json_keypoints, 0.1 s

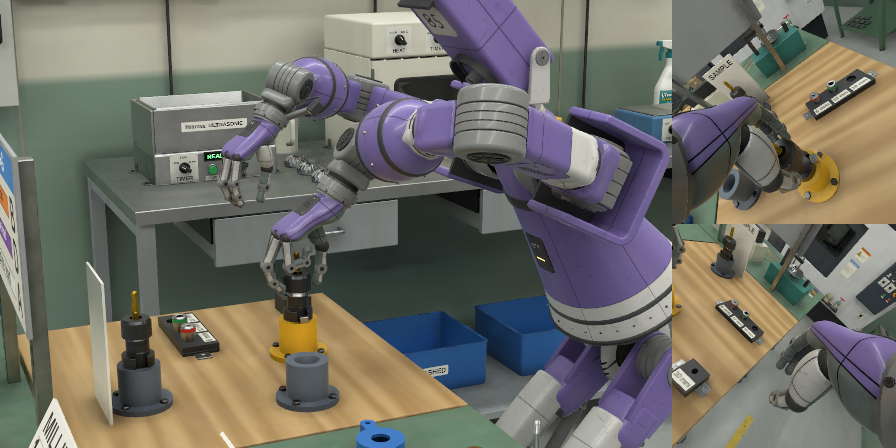R 474 -277 181, 0 0 -100, 97 25 0, 31, tips 15 24 124, 24 70 125, 7 70 125, -10 40 66. L 502 43 121, 0 0 -100, -100 -1 0, 45, tips 15 -16 124, 24 -76 125, 6 -77 125, -10 -41 66. Base. Camera 1065 1591 636, -36 -90 -25, -93 38 -1
{"right": {"points": [473.6, -277.6, 301.2, 449.2, -283.7, 181.1, 498.2, -271.1, 181.2], "thumb": [15.0, 24.0, 124.5], "index": [23.7, 69.5, 125.5], "middle": [6.8, 69.7, 125.4], "ring": [-10.5, 40.3, 65.7]}, "left": {"points": [501.6, 43.7, 240.6, 469.0, 42.9, 120.6, 534.3, 43.5, 120.6], "thumb": [15.2, -16.3, 124.2], "index": [23.9, -76.3, 125.1], "middle": [6.2, -76.9, 125.3], "ring": [-10.0, -40.6, 65.7]}, "base": [0.0, 0.0, 0.000]}

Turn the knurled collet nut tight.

{"right": {"points": [473.5, -277.6, 301.4, 449.0, -283.5, 181.3, 498.3, -270.9, 181.4], "thumb": [15.1, 23.8, 124.5], "index": [23.5, 69.8, 125.3], "middle": [6.7, 70.5, 125.7], "ring": [-10.5, 40.3, 65.8]}, "left": {"points": [502.0, 43.2, 240.6, 473.4, 27.8, 120.7, 530.5, 58.4, 120.6], "index": [23.9, -76.4, 125.1], "middle": [6.2, -76.6, 125.2], "ring": [-10.0, -40.5, 65.1]}}
